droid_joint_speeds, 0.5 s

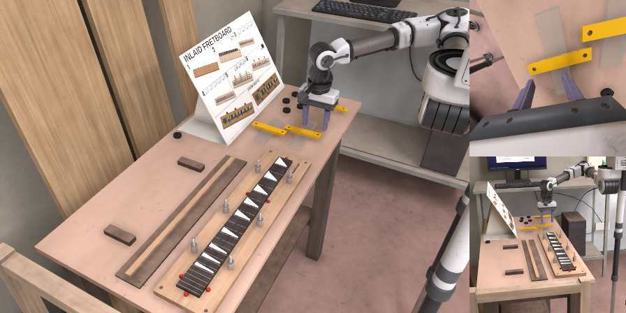R joints 83 98 -97 129 -87 80 -50, 591 -123 38, -1 0 -100, 100 9 -1, 53. Torso joints 617. Base. Camera 175 887 753, 46 -64 -62, -82 -57 -2

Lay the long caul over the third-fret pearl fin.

[-0.07, 0.01, 0.02, -0.06, 0.01, 0.01, -0.05, 0.52, 0.000, 0.000, 0.000, 0.000]
